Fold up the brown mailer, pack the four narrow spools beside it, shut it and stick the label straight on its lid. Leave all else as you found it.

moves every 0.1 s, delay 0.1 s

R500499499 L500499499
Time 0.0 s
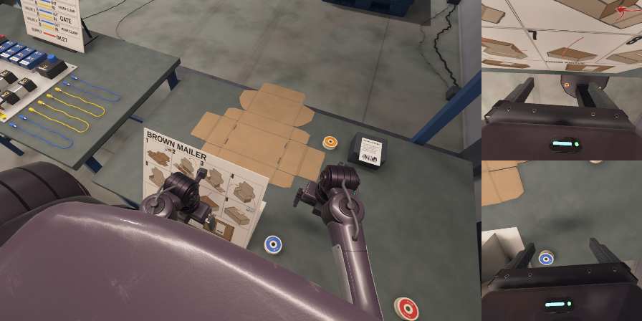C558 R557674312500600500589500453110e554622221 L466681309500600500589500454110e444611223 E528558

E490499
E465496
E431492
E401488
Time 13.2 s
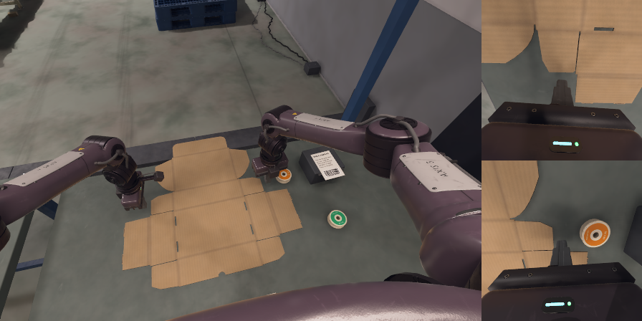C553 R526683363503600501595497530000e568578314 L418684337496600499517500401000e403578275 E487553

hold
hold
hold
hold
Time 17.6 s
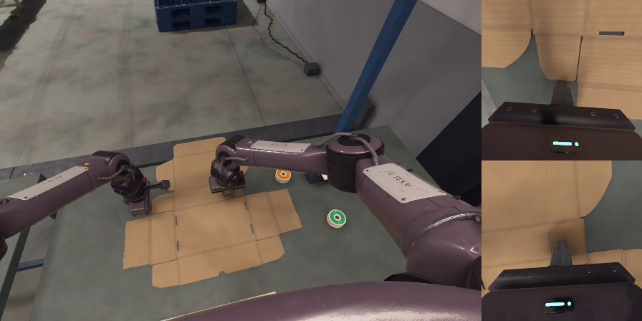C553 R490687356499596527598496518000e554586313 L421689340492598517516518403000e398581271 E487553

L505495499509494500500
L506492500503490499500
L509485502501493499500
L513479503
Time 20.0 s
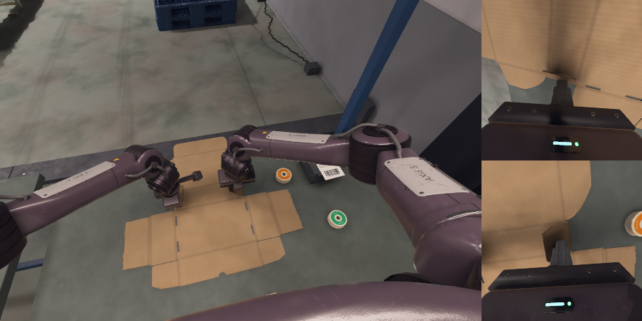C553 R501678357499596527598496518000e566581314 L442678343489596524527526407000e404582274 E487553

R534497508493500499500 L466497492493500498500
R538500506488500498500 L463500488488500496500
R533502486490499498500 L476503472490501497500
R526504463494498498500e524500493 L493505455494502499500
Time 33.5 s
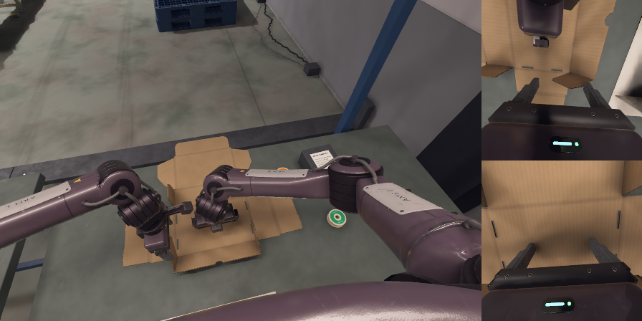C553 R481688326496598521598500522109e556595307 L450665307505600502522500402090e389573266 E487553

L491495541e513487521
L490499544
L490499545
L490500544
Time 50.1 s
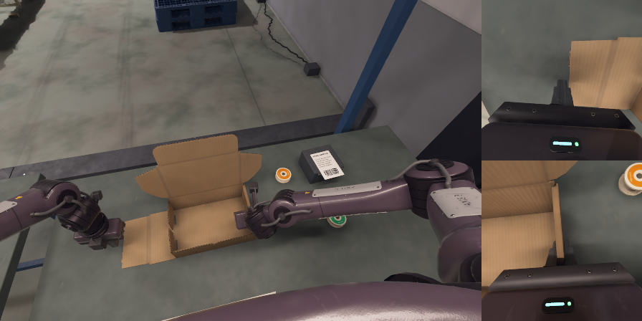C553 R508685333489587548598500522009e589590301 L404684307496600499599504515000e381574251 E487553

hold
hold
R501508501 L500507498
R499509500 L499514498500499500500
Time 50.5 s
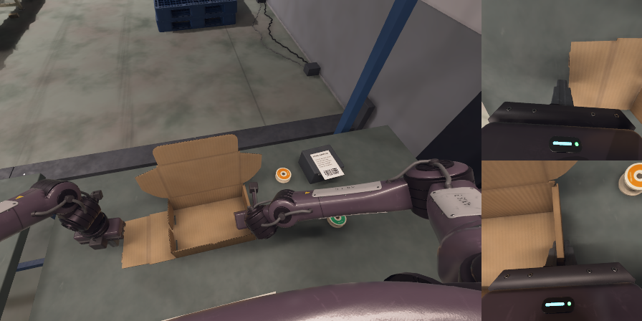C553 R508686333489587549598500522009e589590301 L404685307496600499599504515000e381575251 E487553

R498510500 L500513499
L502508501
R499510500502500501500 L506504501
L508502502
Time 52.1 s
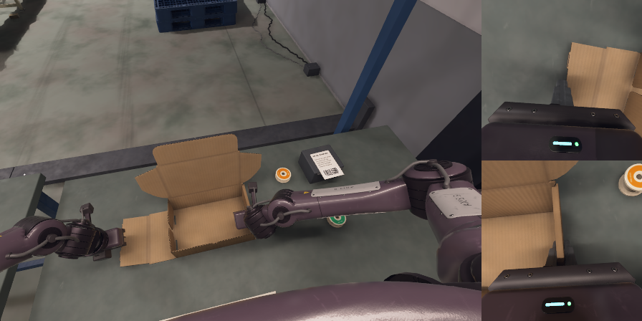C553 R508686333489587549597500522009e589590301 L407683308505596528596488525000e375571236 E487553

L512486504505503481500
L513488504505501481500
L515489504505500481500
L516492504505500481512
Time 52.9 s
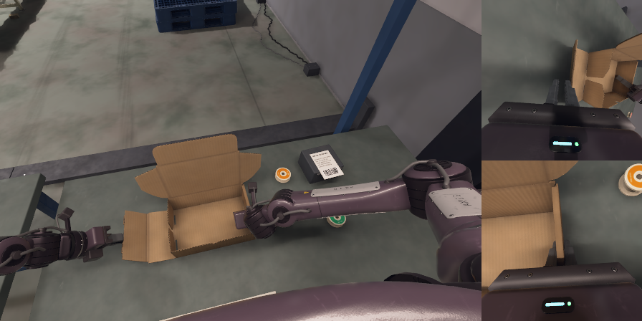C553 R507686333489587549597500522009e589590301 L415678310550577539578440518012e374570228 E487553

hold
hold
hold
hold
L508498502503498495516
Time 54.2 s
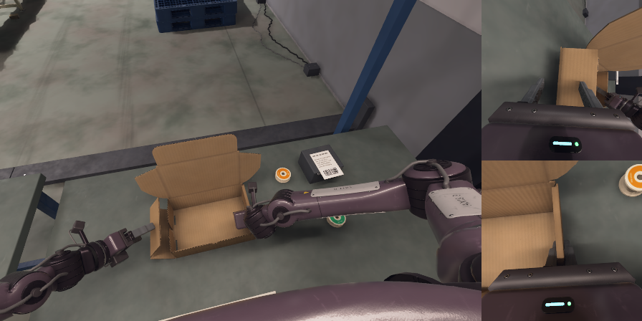C553 R507686334489587549597500523009e588590302 L434672314548562563569430517070e375574225 E487553

L542491518497501513492
L539494516496500517500
L531499510496500518480
L516506504495500519500
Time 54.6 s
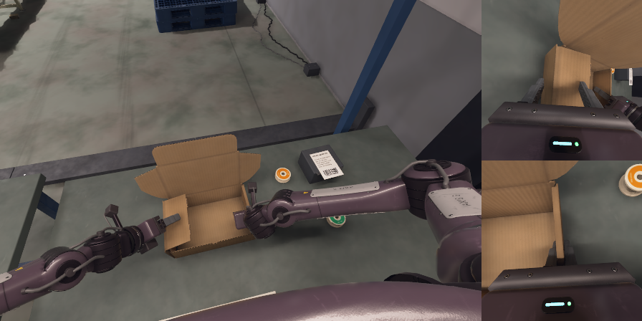C553 R507686333489587549597500523009e588590301 L450670320533574559583447519065e378580234 E487553

L503512501495500519475e509509523
L500517500496501518500
L501522500495501518493
L500524499495500518500
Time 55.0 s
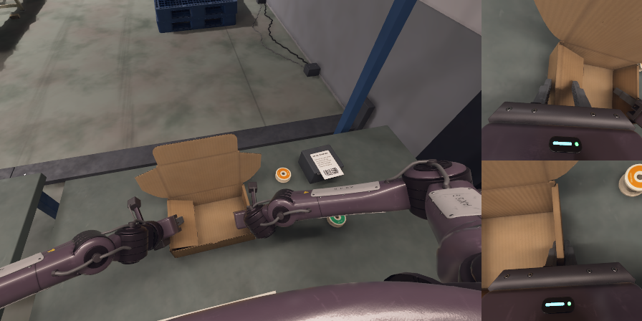C553 R507686334489587549597500522009e588590302 L449675321509584554594475522035e382585244 E487553

L500524499495500517493
L499518499496500515495
L500513499497500511497
L498507498499500506500
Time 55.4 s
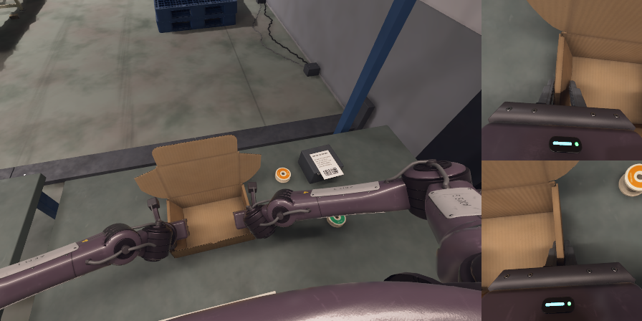C553 R507686333489587549597500522009e588590301 L449681320489586550597499523029e389591250 E487553

L495504498
L495502498500500500490
L496501498500500500473
hold
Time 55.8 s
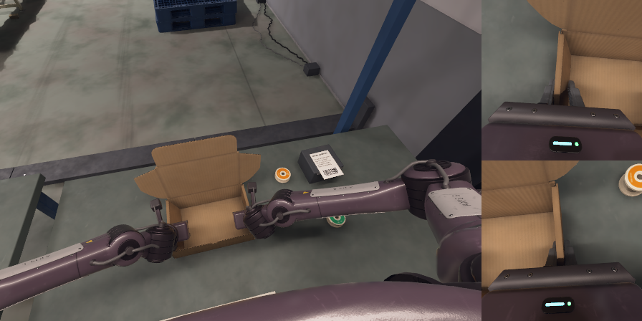C553 R507686333489587549597500523009e588590301 L448682319489586550597498523023e388590250 E487553

hold
L498501499
L498500499
L498499499
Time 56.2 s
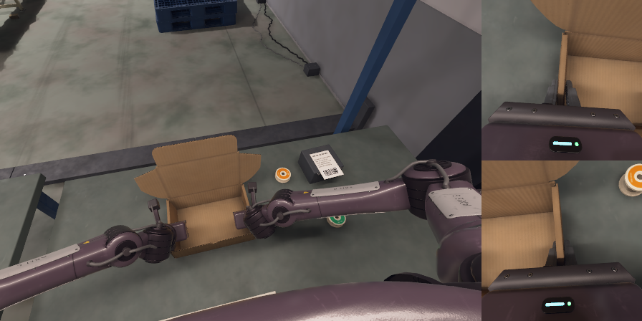C553 R507686333489587549597500522009e588590301 L446681319488586550597500523009e388590249 E487553

hold
hold
L502508500500500502497e505502507
L502516499499500503500e509505510
L502521499499500503500
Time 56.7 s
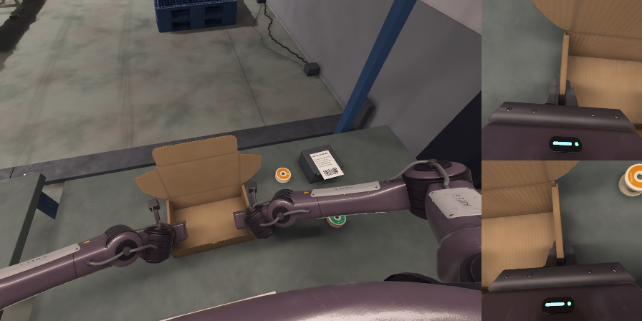C553 R507686334489587549597500522009e588590302 L446681320487585550597501523009e389590251 E487553

L501523499499500503512
L500521499497500505500
L497508503498499506500
L497509503499499507500
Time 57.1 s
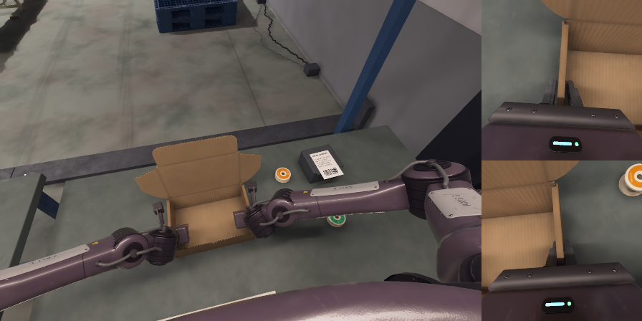C553 R507686334489587549597500522009e588590302 L446686319484586548597506522021e391592252 E487553

R499509500502500501512 L497510503500498508500
L498511504
L500511504
L502509505503498495500
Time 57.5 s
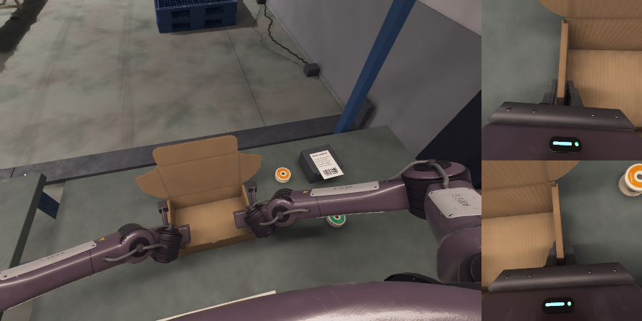C553 R507686334489587549597500522009e588590302 L446686319479586546597512522021e392594253 E487553

R499507500 L504503505505498488500
R499493501 L502489505505498492500e488487498
R500476501e507492502 L499473504
R500462502e510489501 L500462502
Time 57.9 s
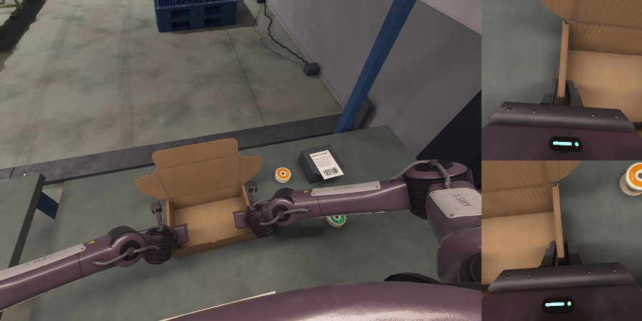C553 R507683333488587548597500523021e590588300 L447682318488587549597500523021e388589249 E487553

R500458498e510492498 L500460498
R500459498501499500500e507496497 L500461497501500500500
R501464500e503499498 L500465498
R501479501 L499479500
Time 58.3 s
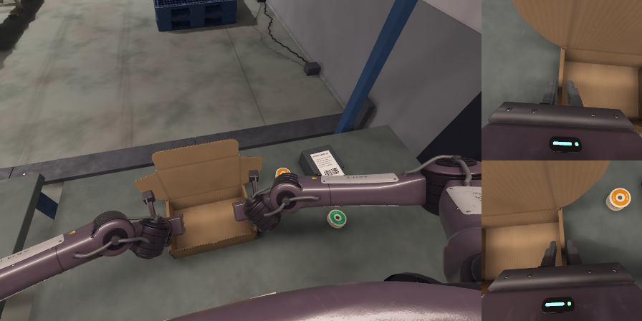C553 R507665333487586550597501524021e594586300 L447665318488586550597500523021e385587246 E487553

R500493501 L500494501
hold
hold
hold
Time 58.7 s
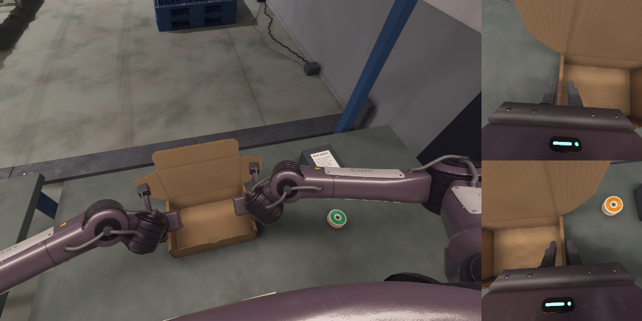C553 R507662333488586550597500523021e594586299 L447662318488586550597500523021e385587246 E487553

hold
R501500498
R502501497 L500501498
hold
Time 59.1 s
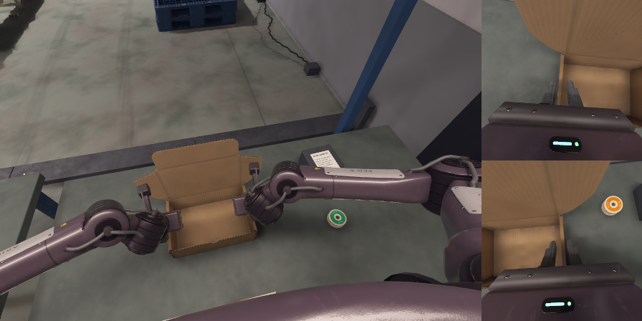C553 R507662333488586550597500523021e594586299 L447662318488586550597500523021e385587246 E487553

hold
hold
R521502497498500499540 L493495496501508499500
R541505494496500499540 L485491494503516498500
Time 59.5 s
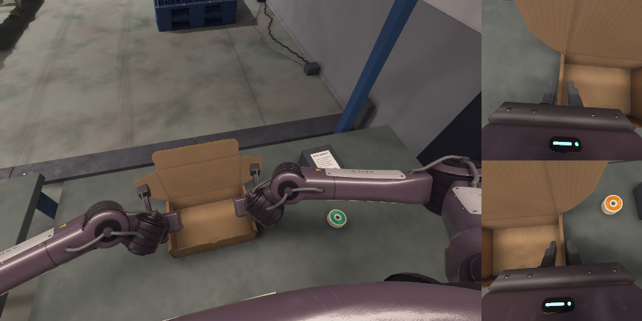C553 R508662332488586549597500524021e597585298 L447662318489586550598500522021e383584244 E487553

R549506492496500499540 L482489493504518498500
R549506492495500499540e533474481 L483488492505518498500
R549506493495500499540e529473480 L483488493505519497500
R548506494495500499540 L483489494504519497500
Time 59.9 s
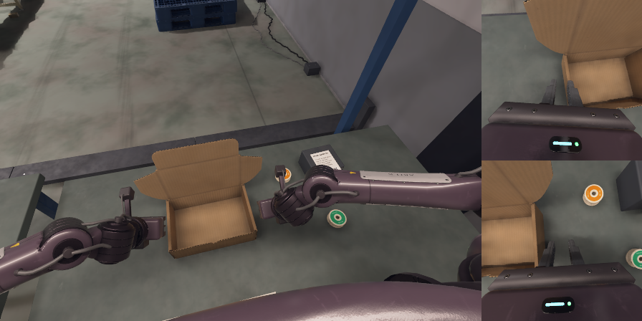C553 R529665330490590543597500523041e612574289 L439657315506583556600496494021e374571230 E487553

R548507494495500499537 L483490493504519498500
R548506494495500499500 L483490493504518498500
R549506493495500499500 L483489492504518497500
R549506493495500499500 L483489492503519497500
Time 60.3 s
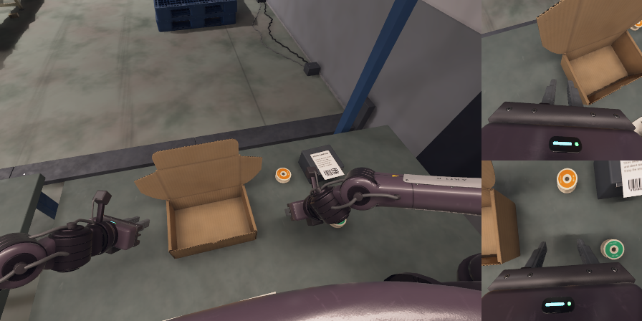C553 R551668327491593536597500523062e622564278 L431653312525579556594494466021e371561219 E487553

R549506493495500498500 L482490492503519498500
R548506493495500498500 L483489493504518497500
R547506493496500499500 L483489492504518497500
R545505494497500499500 L483489492504518498500
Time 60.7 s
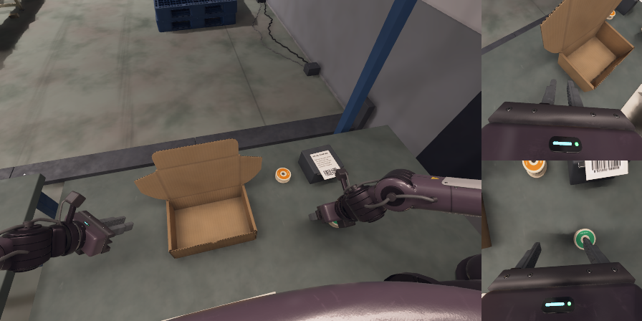C553 R572671325493595529597500524085e626555270 L424648309544575550580493441021e371556213 E487553

R528502496 L483490492503518498500
R509501498499500500500 L483490492503519497500
L483489492504519497500
L483490492504518498500
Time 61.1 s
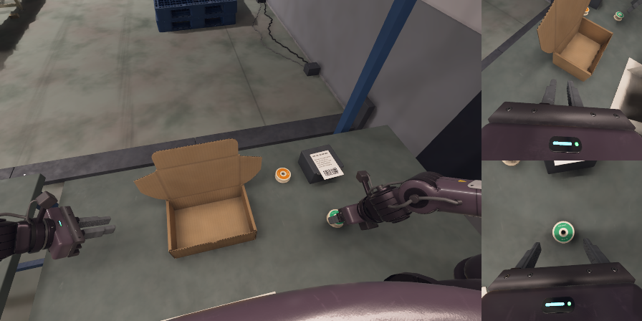C553 R581672324493596527597500524085e627553268 L416644306559570540560495420021e371554213 E487553

R500499499 L483490491503518498500
L483489490503519498500
L483489491504519498500
L484490492503517497500
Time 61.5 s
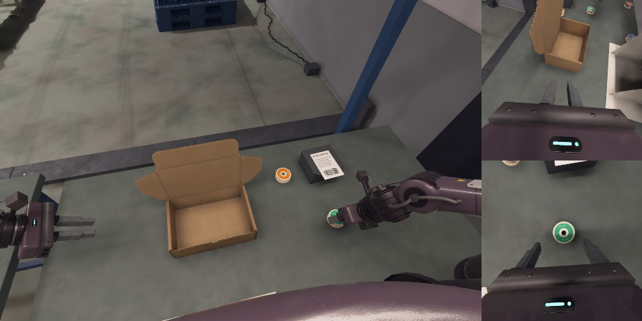C553 R582672324493596527597500524085e627553267 L408639302570566525535498407021e371556217 E487553

L490494495502511498500
hold
hold
hold
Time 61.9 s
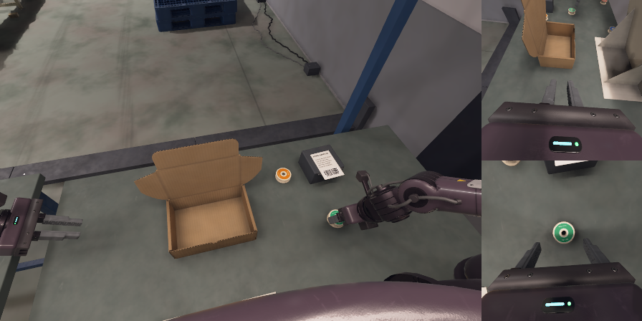C553 R582672323494596527597500524085e627553267 L405637301575564518523500403021e371557221 E487553

L501499499
hold
R500500500 L501499500
L500499500
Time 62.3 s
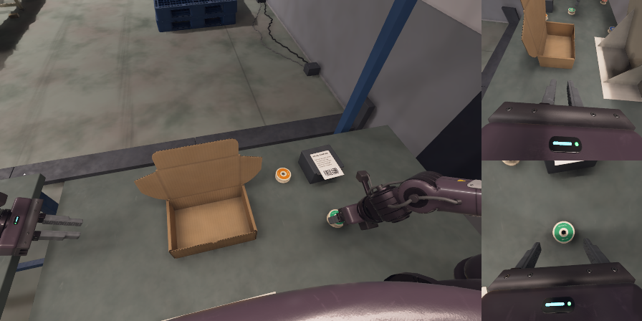C553 R582672324494596527597500524085e627553267 L405637301575564518523500403021e371557221 E487553

hold
hold
L501499499
R501502500500500500489
R501514505
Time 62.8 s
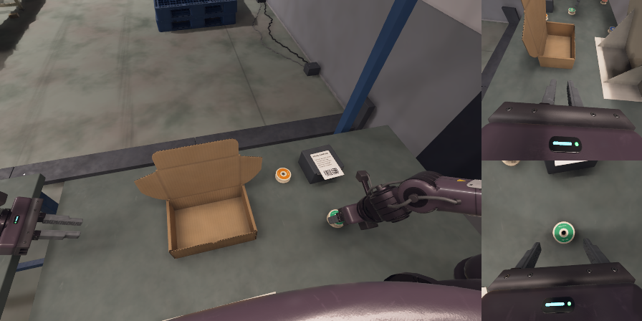C553 R582672324494596527597500524085e627553268 L405637301575564518523500403021e371557221 E487553

R501528510
R501534512
R501532511501500500470
R501520506
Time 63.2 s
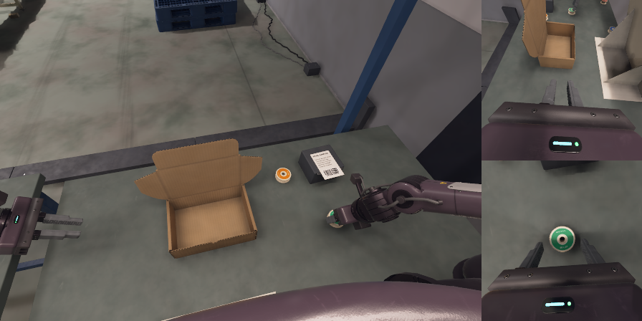C553 R582684328493596526597500524067e624563274 L405637301575564518523500403021e371557221 E487553

R501507501
R501503499
hold
R501503499499500500492
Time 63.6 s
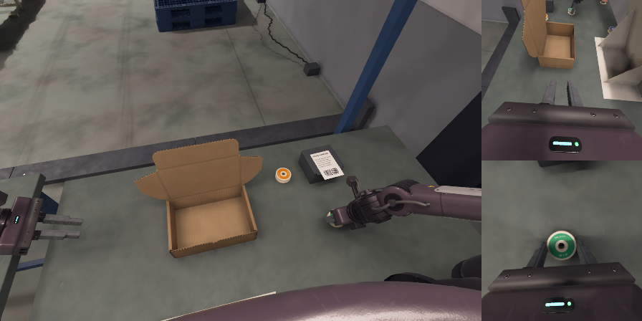C553 R582687330493596528597500524057e624564275 L405637301575564518523500403021e371557222 E487553

hold
hold
R500499499
R496482499
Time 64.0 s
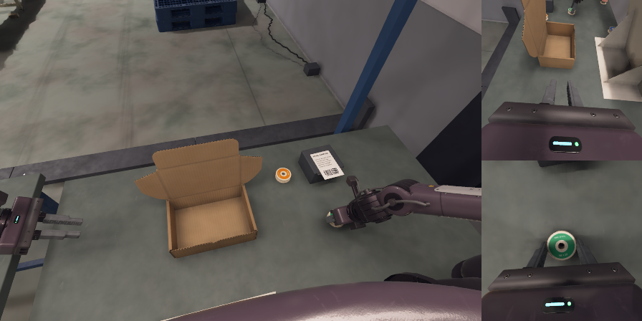C553 R582687330493596527597500524057e624564275 L405637301575564518523500403021e371557222 E487553

R489464501
R476462502
R461472502
R453480503e490510520
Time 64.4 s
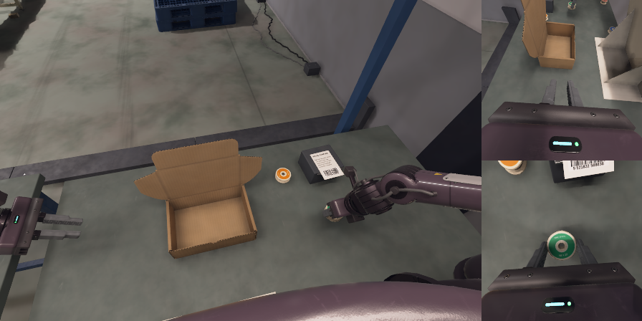C553 R571673330493596527597500524057e624560274 L405637301575564518523500403021e371557221 E487553

R451484504
R451486505
R452488503
R451487502
